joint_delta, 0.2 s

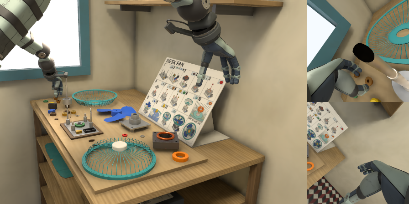R joints 144 -10 -35 79 -40 -24 18, 621 -261 312, 0 0 -100, 100 0 0, 81, tips 13 -10 103, 18 89 104, 3 90 105, -11 90 102. L joints 136 59 -5 77 31 5 -14, 448 656 57, 0 1 -100, -51 -86 -1, 34, tips 12 -16 104, 20 -63 105, 5 -62 105, -9 -34 56. Torso joints 703. Base. Camera 122 -782 469, 50 81 -30, 86 -52 4

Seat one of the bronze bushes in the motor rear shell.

L491501503502496510505500t500500500i500500500m500501500r500500500 B500500500
